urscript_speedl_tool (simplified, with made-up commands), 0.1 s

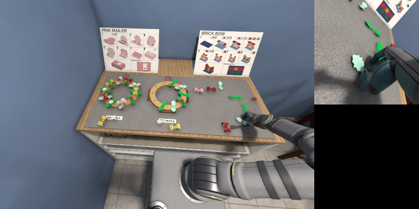R 503 644 333, 0 100 0, 36 0 93, 6, tips 15 26 90, 15 52 91, 5 37 56. Base. Camera 1503, 0 81 58, 100 0 0

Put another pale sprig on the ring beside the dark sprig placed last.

speedl(in_tool([0.190, 0.002, -0.144, 0.01, 0.01, -0.17]), a=5)
rq_move(255)
set_thumb([0.000, 0.000, 0.000])
set_index([0.000, 0.000, 0.000])
set_middle([0.000, 0.000, 0.000])
set_base([0.000, 0.000, 0.00])
